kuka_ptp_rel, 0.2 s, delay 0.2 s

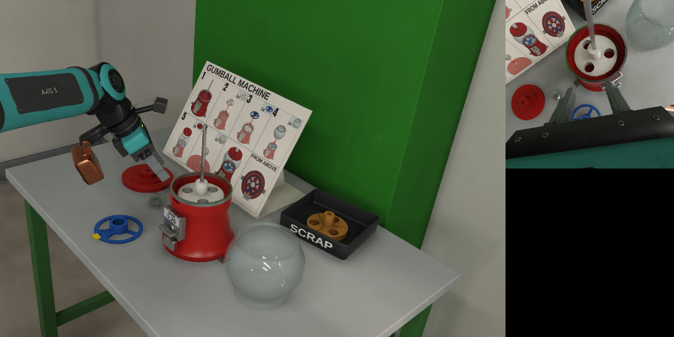R joints -42 -16 120 -31 58 -114, 496 265 188, 54 -10 -83, -19 -98 0, 51. Camera 101 -700 776, 48 73 -48, 86 -50 9

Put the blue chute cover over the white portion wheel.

PTP_REL {A1 -4.03, A2 1.44, A3 3.00, A4 -2.71, A5 -1.39, A6 7.05}
GRIP(61.8)
